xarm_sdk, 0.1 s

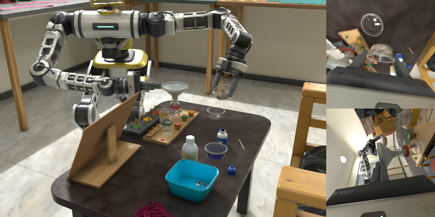R 348 253 144, -3 100 3, -2 3 -100, 0. L 370 502 134, 30 -33 -89, 75 66 1, 72. Base. Camera 1608 360 586, -92 -7 -39, -7 100 -1
right.set_servo_cartesian([348.2, 253.0, 144.0, -88.3, 1.1, 1.9])
right.set_gripper_position(3)
left.set_servo_cartesian([369.8, 502.3, 133.6, 179.6, 26.8, 131.5])
left.set_gripper_position(557)
base.move(0.0, 0.0, 0.0)

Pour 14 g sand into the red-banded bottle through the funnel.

right.set_servo_cartesian([348.5, 253.0, 140.6, -88.6, 1.1, 1.8])
right.set_gripper_position(2)
left.set_servo_cartesian([366.1, 456.5, 159.5, 179.4, 19.2, 113.3])
left.set_gripper_position(521)
